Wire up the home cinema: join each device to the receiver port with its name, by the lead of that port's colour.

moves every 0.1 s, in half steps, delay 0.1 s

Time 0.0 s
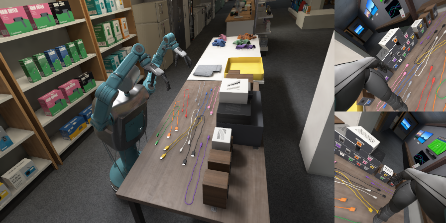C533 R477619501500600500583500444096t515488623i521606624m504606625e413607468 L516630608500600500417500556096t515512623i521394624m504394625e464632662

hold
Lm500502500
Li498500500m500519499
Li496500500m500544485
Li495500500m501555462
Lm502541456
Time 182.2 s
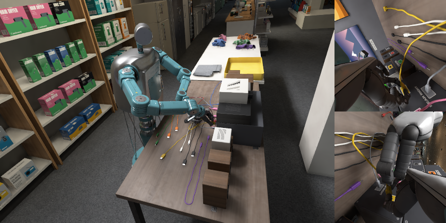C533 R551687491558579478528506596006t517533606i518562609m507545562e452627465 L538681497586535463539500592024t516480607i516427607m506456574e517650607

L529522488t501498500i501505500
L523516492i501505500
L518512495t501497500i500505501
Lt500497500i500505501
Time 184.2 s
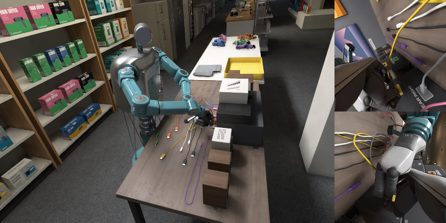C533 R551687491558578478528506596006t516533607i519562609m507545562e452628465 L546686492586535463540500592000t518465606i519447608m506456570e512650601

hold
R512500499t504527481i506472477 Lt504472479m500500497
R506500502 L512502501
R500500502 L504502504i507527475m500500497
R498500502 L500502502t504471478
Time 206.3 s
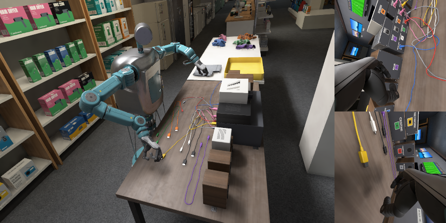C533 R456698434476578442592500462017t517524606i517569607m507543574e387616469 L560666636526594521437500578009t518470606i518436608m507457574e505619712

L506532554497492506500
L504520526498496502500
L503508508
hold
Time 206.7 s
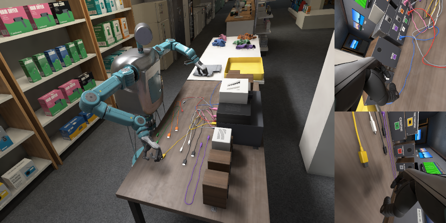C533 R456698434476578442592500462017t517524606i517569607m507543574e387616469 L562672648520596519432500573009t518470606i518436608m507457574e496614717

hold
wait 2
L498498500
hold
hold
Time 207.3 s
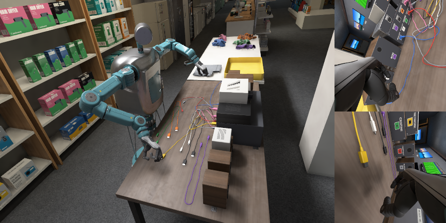C533 R456698434476578442592500462017t517524606i517569607m507543574e387616469 L562672648520596519432500573009t518470606i518436608m507457574e496614717

hold
B499503500
B496513500
B492526500
B489538500
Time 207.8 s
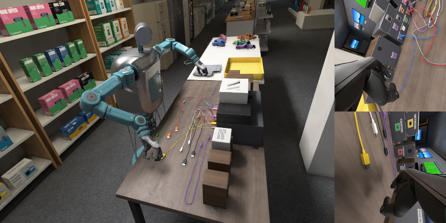C533 R456698437476578442592500462017t517524606i517569607m507543574e387616471 L562672652520596519432500573009t518470606i518436608m507457574e496613719

B486548500
B484555500
B484557500
B484556500
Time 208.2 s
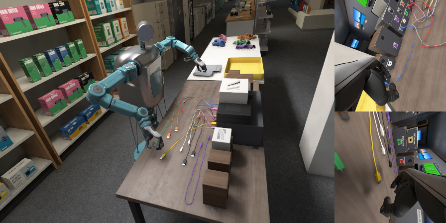C533 R458698460476578442592500462017t517524606i517569607m507543574e388616492 L563672675520596519432500573009t518470606i518436608m507457574e498614740

B485552500
L500500498 B487545499
B490535499
B493522500
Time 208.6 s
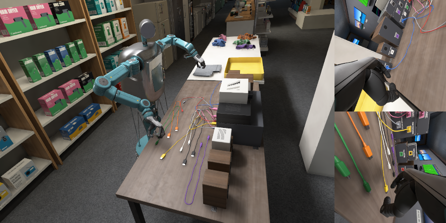C533 R459697484476578442592500462017t517524606i517569607m507543574e389616516 L565672698520596519432500573009t518470606i518436608m507457574e499613764

B497509500
hold
hold
hold
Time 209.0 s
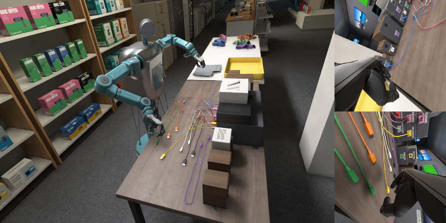C533 R459698487476578442592500462017t517524606i517569607m507543574e390616523 L565672701520596519432500573009t518470606i518436608m507457574e500613770

hold
hold
hold
hold
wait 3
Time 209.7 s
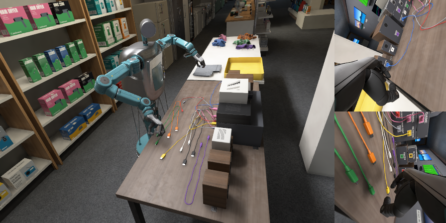C533 R459698487476578442592500462017t517524606i517569607m507543574e390616522 L565672702520596519432500573009t518470606i518436608m507457574e500614770

hold
R500514500t500502500i500499500
R498530500500498500500t500503499i500497499e523498486
R498542500t500501500i500499500e534498479
R498548502500496500500t500504499i500496499m500500499e538502479
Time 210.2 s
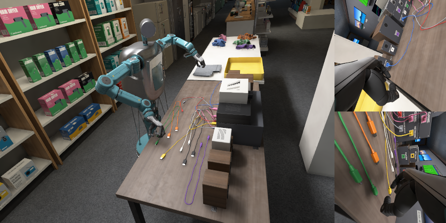C533 R459702487476578442593500462014t517526606i517567607m507543574e392615521 L565672702520596519432500573009t518470606i518436608m507457574e500613770

R500546502t500500501i500501501m499500500e537506481
R500538502e533508485
R500530500m500500501
R500522500t500499500
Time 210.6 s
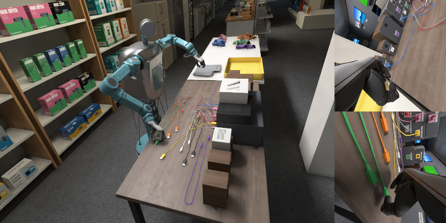C533 R459711488477578441593500464014t517527607i517568608m506543574e400616518 L565672702520596519432500573009t518470606i518436608m507457574e500614770

R498512500
hold
R500500500
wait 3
Rt500505500i500495500
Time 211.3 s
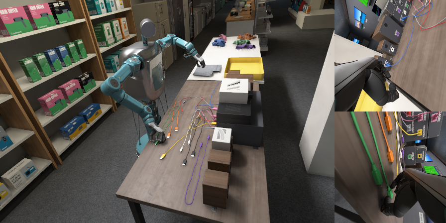C533 R459713487477578441593500464015t517526607i517568608m506543575e402617517 L565672702520596519432500573009t518470606i518436608m507457574e500613770

R500500498
Ri501495500
Ri501495500
Ri501495500
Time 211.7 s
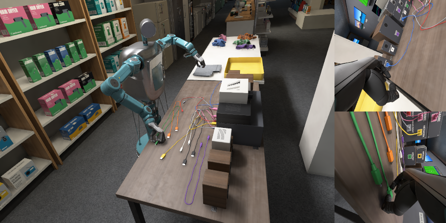C533 R459713487477578441593500464008t517531607i518563608m506543575e402617517 L565672702520596519432500573009t518470606i518436608m507457574e500613770

Rt500502500i500495500
R498500500t500503500i500495500
R498496500t500504500i500495500
R500474500t501502500i500499500
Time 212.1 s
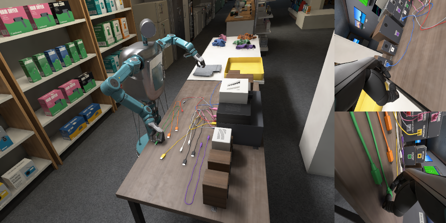C533 R459713487477578441593500464003t517533607i518558608m506543575e402617517 L565672702520596519432500573009t518470606i518436608m507457574e500613770

R504448502500496500500t502509495i502491494m500500498
R507424507500488500500t503520487i504481486m500500497
R511410513500480500500t504526480i506475479m500500497
R520404522500474500500m500500497
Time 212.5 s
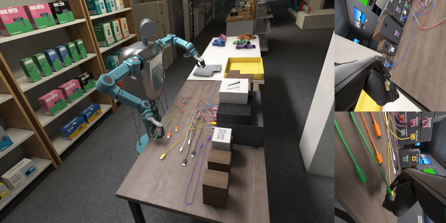C533 R460700488481578440595500469001t518534606i519557608m506543572e394614520 L565672702520596519432500573009t518470606i518436608m507457574e500613770

R531406532500470500500t504527480i506474479m500500497
R542416543500466500500i506473478m500500497
R550430552500462500500t503527479m500500497
R557446562500460500500
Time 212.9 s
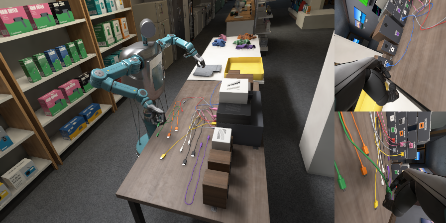C533 R468681496495578437600500492000t519535607i519557609m507543569e384606526 L565672702520596519432500573009t518470606i518436608m507457574e500613770

R564458567500460500500m500500497
R568470573500458500500
R570478575500456500500m500500497
R570482575500454500500
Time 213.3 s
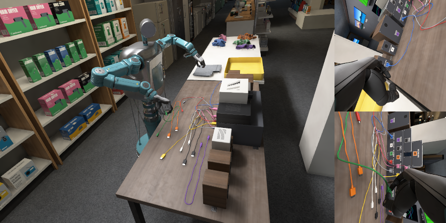C533 R482673511514578439597501523000t519535607i519557609m507543565e386604525 L565672702520596519432500573009t518470606i518436608m507457574e500613770

R570482575500454498500
R570484575502454498500m500501499
R570484575502454500500
R572484574500454500500
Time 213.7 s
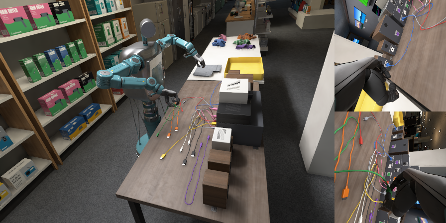C533 R498669528534578447584500554000t519535607i519557609m507544564e396606519 L565672702520596519432500573009t518470606i518436608m507457574e500613770

R572484574500456500500
R570486575500458500500
R570490575500460500500
R570496577500462498500e591544489
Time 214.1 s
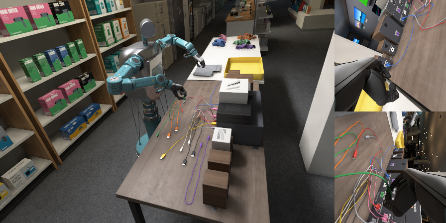C533 R514666545549578461562500578001t519535607i519557609m507544563e410615514 L565672702520596519432500573009t518470606i518436608m507457574e500613770

R570506575500466498500e598538496
R568522571500470500500
R560538565500474500500
R544542549500480500500
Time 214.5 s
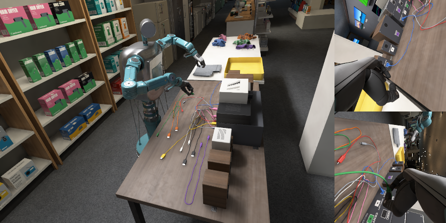C533 R529669561557578474542500591001t519535607i519557609m507544563e430625513 L565672702520596519432500573009t518470606i518436608m507457574e500614770

R529536532500486500500
R515520517
hold
hold
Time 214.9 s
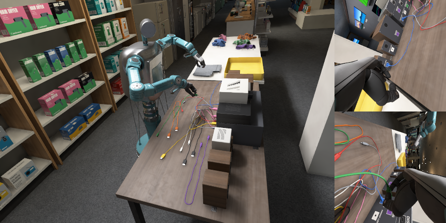C533 R534675567559578479534500594001t519535607i519557609m507544563e440630515 L565672702520596519432500573009t518470606i518436608m507457574e500614770

hold
hold
hold
R500500498
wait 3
B504497500
